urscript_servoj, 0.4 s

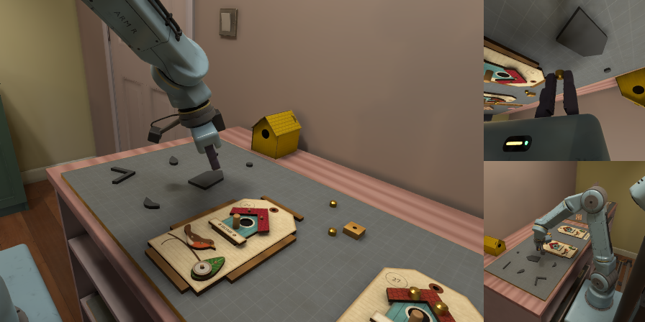R joints 16 12 20 122 -36 39 43, 496 -19 80, 29 -16 -94, 49 87 0, 13. Torso joints 350. Base. Camera 132 -457 332, 65 64 -40, 72 -69 7
servoj([0.2734, 0.2038, 0.3462, 2.1209, -0.6317, 0.6770, 0.7429])
rq_move(210)
set_torso([0.350])
set_base([0.000, 0.000, 0.0000])

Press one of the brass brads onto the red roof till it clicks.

servoj([0.4213, 0.1984, 0.2634, 2.1234, -0.5654, 0.6477, 0.6179])
rq_move(255)
